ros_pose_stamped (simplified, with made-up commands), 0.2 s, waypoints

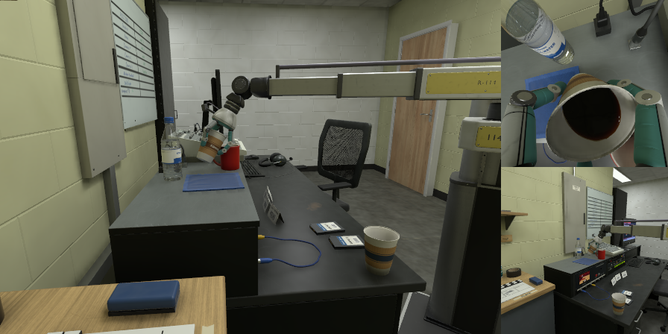R 517 -853 104, 45 -27 -85, -89 -12 -44, 67, tips 0 -39 147, 39 23 146, -34 20 147. Camera 1225 -90 270, -76 -61 -23, -63 78 -1
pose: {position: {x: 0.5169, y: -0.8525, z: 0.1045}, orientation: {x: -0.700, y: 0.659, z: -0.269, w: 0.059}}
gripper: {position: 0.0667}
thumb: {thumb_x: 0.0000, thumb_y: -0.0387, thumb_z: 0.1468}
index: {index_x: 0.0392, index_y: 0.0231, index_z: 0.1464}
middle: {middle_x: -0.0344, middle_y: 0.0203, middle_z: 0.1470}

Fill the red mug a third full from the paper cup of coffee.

pose: {position: {x: 0.5139, y: -0.8513, z: 0.1085}, orientation: {x: -0.697, y: 0.656, z: -0.280, w: 0.075}}
gripper: {position: 0.0522}
thumb: {thumb_x: 0.0000, thumb_y: -0.0303, thumb_z: 0.1449}
index: {index_x: 0.0316, index_y: 0.0187, index_z: 0.1455}
middle: {middle_x: -0.0238, middle_y: 0.0133, middle_z: 0.1446}
